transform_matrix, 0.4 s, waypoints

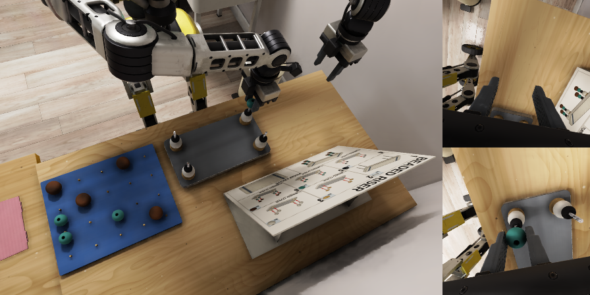R 372 145 117, 0 0 -100, 100 0 0, 29. L 377 370 175, 0 0 -100, 100 4 0, 53. Base. Camera 682 -173 740, -32 26 -91, 42 90 11
right matrix: 0.002 1.000 -0.002 0.372 1.000 -0.002 0.001 0.145 0.001 -0.002 -1.000 0.117; gripper: 0.029
left matrix: -0.042 0.999 -0.001 0.377 0.999 0.042 0.000 0.370 0.000 -0.001 -1.000 0.175; gripper: 0.053
base: 0.000 0.000 0.000

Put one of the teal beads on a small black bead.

right matrix: 0.003 1.000 -0.002 0.371 1.000 -0.003 0.002 0.145 0.002 -0.002 -1.000 0.092; gripper: 0.024
left matrix: -0.042 0.999 -0.001 0.377 0.999 0.042 0.000 0.370 0.000 -0.001 -1.000 0.176
